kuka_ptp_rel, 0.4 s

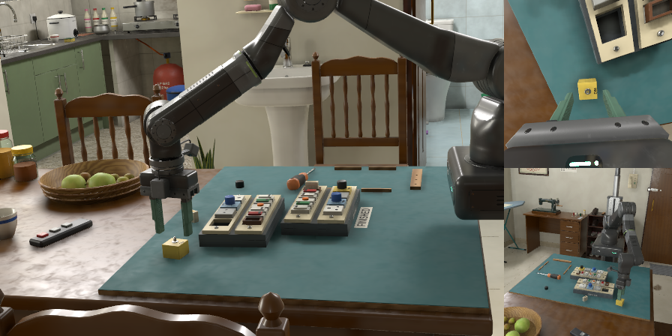R joints -19 73 48 0 60 122, 729 156 72, 0 0 -100, -97 24 0, 56. Torso joints 526. Base. Camera 270 1503 573, 20 -94 -26, -98 -19 -7

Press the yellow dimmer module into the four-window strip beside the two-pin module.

PTP_REL {A1 0.08, A2 1.15, A3 -0.18, A4 -0.02, A5 -0.90, A6 0.43}
